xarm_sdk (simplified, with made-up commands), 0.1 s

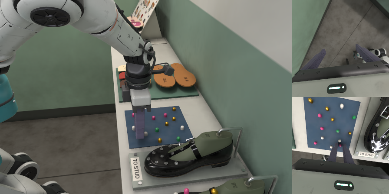R 324 -449 27, 0 0 -100, -65 -76 0, 21. L 484 471 139, 0 0 -100, 0 -100 0, 128. Camera -99 -832 522, 64 54 -55, 64 -76 0
right.set_servo_cartesian([323.6, -449.0, 26.8, -180.0, 0.2, -40.7])
right.set_gripper_position(141)
left.set_servo_cartesian([484.0, 470.8, 138.9, -180.0, 0.0, 0.1])
left.set_gripper_position(850)

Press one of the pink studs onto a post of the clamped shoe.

right.set_servo_cartesian([323.6, -449.8, 21.7, -180.0, 0.1, -40.7])
left.set_servo_cartesian([484.0, 470.9, 138.9, -180.0, -0.1, 0.1])
